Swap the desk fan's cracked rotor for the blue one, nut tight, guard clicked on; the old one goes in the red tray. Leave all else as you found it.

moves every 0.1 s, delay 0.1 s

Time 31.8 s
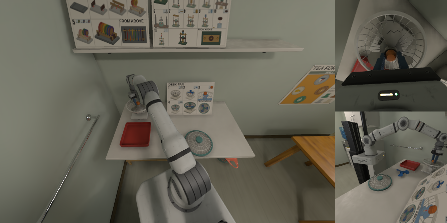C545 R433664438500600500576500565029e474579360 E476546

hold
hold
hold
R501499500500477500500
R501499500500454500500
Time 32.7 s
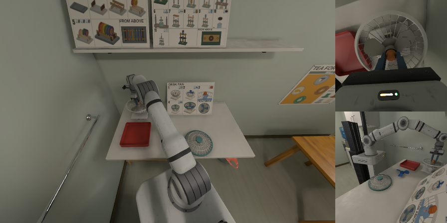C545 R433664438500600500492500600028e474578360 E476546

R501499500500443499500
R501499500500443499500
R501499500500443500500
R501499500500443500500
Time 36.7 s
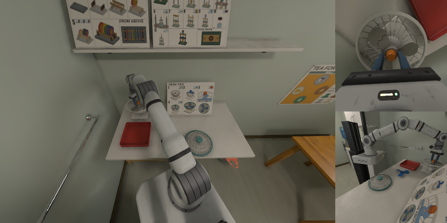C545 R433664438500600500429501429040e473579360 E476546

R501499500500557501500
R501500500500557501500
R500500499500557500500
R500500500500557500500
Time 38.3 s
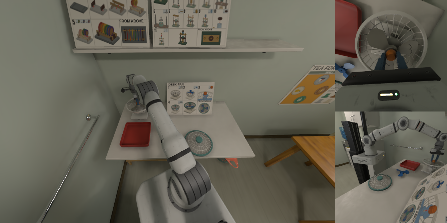C545 R433664438500600500462500593029e474579360 E476546

hold
R500500500500496500500
R500500500500477500500
R500500500500456500500
R500500500500445500500
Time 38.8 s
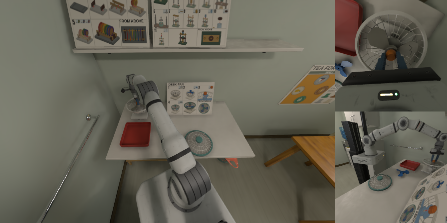C545 R432664438500600500443500582029e473579360 E476546

R501500500500443500500
R501500500500443500500
R501500500499443500500
R501500500499443500500
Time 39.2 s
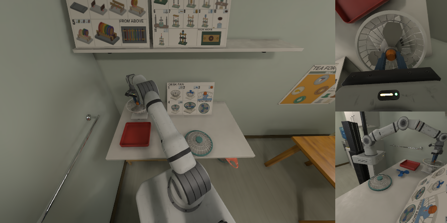C545 R433664439500600500401500513029e474579360 E476546

R501500500500443500500
R501500500500443500500
R501500500500443500500
R501500500500443500500
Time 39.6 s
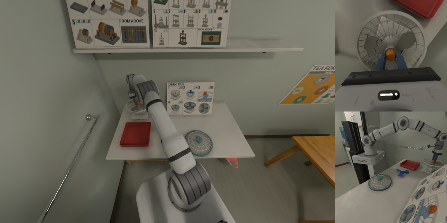C545 R432664439500600500424500435029e474578360 E476546

R501500500500443499500
R501500500500443499500
R501500500500443499500
R501500500500443499500
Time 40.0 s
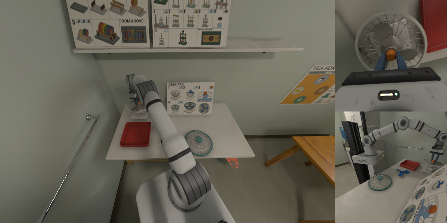C545 R432664438500600500497500400029e474578360 E476546

R501500500500443499500
R501500500500443500500
R501500500500443499500
R501500501500443499500
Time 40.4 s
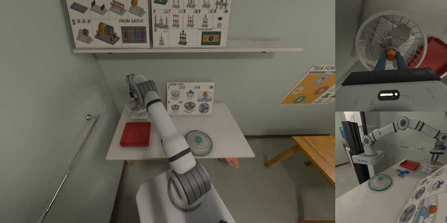C545 R432664438500600500572501430029e474578360 E476546

R501500501500443499500
R501500501500443499500
R501500501500446499500
R501500501500466499500
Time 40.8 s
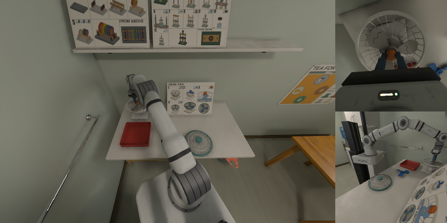C545 R432664438499600500600501506029e474578360 E476546

R501500501500487499500
hold
hold
R501500501500500499511
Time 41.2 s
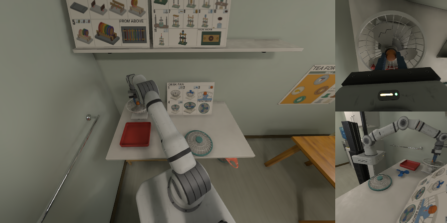C545 R432664438499600500596501527029e474578360 E476546

hold
hold
hold
R500499499500505500500
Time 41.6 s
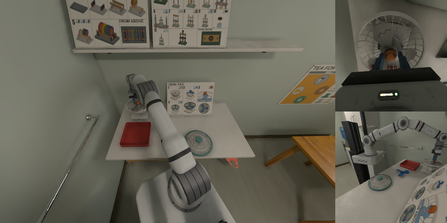C545 R433664439500600500596500527040e474579360 E476546

R499499499501524500500
R500500500501544500500
R500500500500555500500
R500500500500557500500
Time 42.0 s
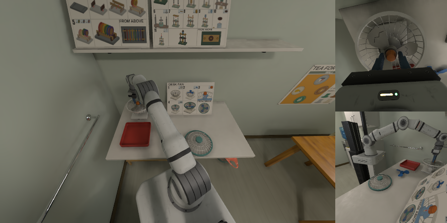C545 R433664438500600500596500474040e474578360 E476546

R500499500500557500500
R500499499500557500500
R500500500500557500500
R500500500501557500500
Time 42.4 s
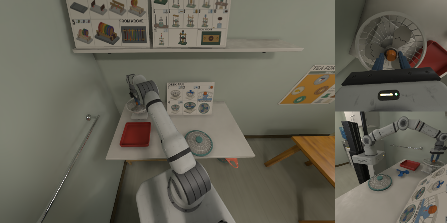C545 R433664438500600500554500416040e474579360 E476546

R500500500501557500500
R500499499500557500500
R501499500500557500500
R501500500500557500500
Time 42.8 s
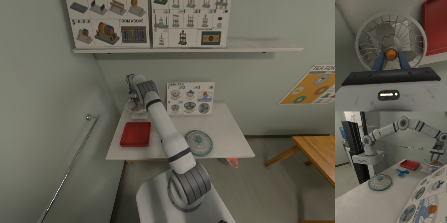C545 R433664438501600500464500407040e473579360 E476546

R500500500500557501500
R500500500500557501500
R500499500500557500500
R500499499500557500500
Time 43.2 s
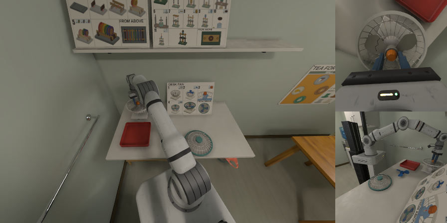C545 R433664439500600500407500464040e474579360 E476546

R500500499500557500500
R500500500500557500500
R500500500500557500500
R500500500501557500500
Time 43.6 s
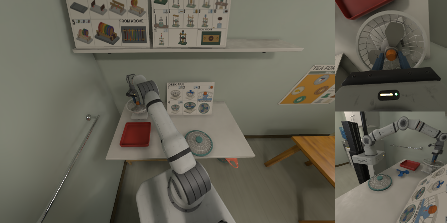C545 R433664438500600499411500545040e474579360 E476546

R500499500501557500500
R500499500500553500500
R500500500500534500500
hold
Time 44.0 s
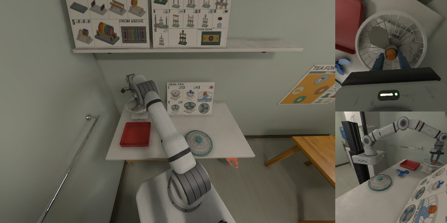C545 R433664438500600500461500592040e474579360 E476546

hold
R500499500500500500460
hold
hold
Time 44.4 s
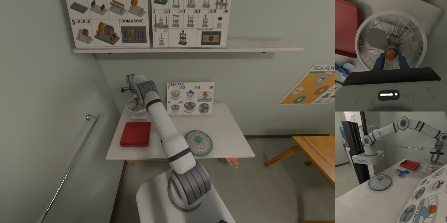C545 R433664438500600500463500593030e474579360 E476546

R500500500
R500500500500496500500
R500500500500476500500
R500500500500456500500
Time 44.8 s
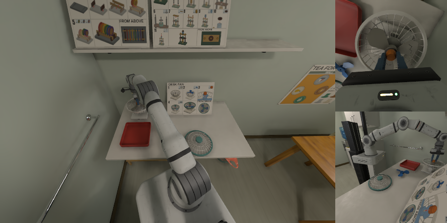C545 R433664438500600500450500587029e474579360 E476546

R500500500500445500500
R500500500500443500500
R500500499499443500500
R501500499499443500500
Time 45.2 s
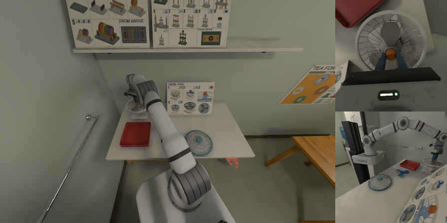C545 R432664439500600500403500523029e474579360 E476546

R501500499500443500500
R501500499500443500500
R501500499499443499500
R501500499499443499500
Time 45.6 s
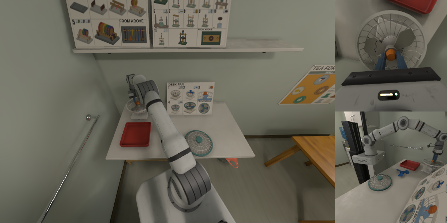C545 R432664438500600500417500444029e474578360 E476546

R502500500500443499500
R502500500500443500500
R502500500500443499500
R502500500500443499500
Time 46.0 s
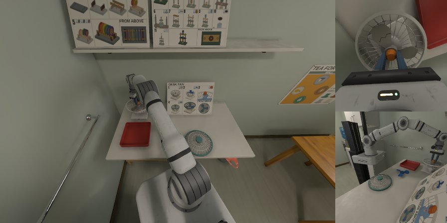C545 R432664438500600500486500401029e474578360 E476546

R502500500500443499500
R502500500500443499500
R502500501500443499500
R502500501500443499500
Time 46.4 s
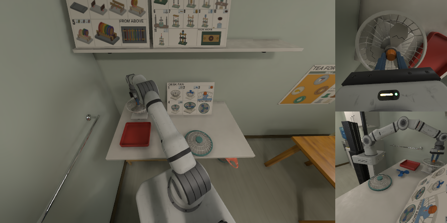C545 R432663438500600500564500423029e474578360 E476546

R502500501500443499500
R502500501500443499500
R501500501500443499500
R501500501500447499511
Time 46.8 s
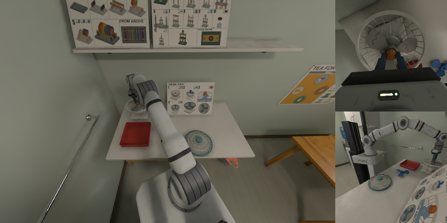C545 R432663438500600500600500496029e474578360 E476546

R501500501500466499500
R501500501500487499500
hold
R500499500500504500500
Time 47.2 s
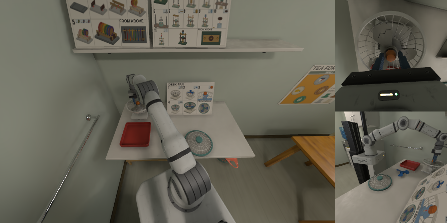C545 R433664438500600500596500526040e474578360 E476546

R500499500500523500500
R500500500501544500500
R500500500501555500500
R500499500500557500500
